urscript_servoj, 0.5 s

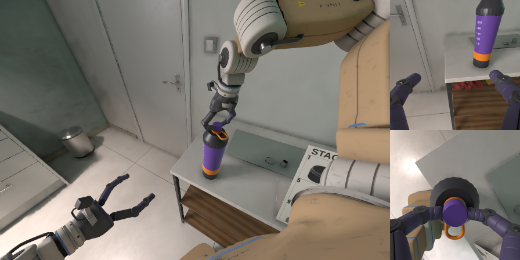R joints 148 43 -124 121 -75 27 -103, 362 -312 284, 18 -2 -98, -8 -100 1, 27, tips 0 -22 129, 0 22 130. L joints 20 32 -39 125 -36 -20 138, 363 -3 176, 40 -88 -24, -91 -41 0, 103, tips 0 60 146, 0 -60 147. Torso joints 513. Base. Head -33 39. Camera 92 -47 574, 65 -42 -63, -54 -84 0
servoj([2.5782, 0.7464, -2.1593, 2.1154, -1.3022, 0.4757, -1.8027]) # right
rq_move(201) # right
set_thumb([0.000, -0.022, 0.129]) # right
set_index([0.000, 0.022, 0.130]) # right
servoj([0.3535, 0.5542, -0.6761, 2.1855, -0.6229, -0.3516, 2.4163]) # left
rq_move(46) # left
set_thumb([0.000, 0.060, 0.146]) # left
set_index([0.000, -0.060, 0.147]) # left
set_torso([0.513])
set_base([0.000, 0.000, 0.0000])
set_head([-0.5679, 0.6794])

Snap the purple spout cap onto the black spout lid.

servoj([2.5838, 0.7441, -2.1561, 2.1114, -1.3068, 0.4833, -1.8049]) # right
rq_move(231) # right
set_thumb([0.000, -0.008, 0.122]) # right
set_index([0.000, 0.001, 0.119]) # right
servoj([0.3517, 0.5545, -0.6763, 2.1853, -0.6217, -0.3513, 2.4146]) # left
rq_move(45) # left
set_base([0.000, 0.000, -0.0003])
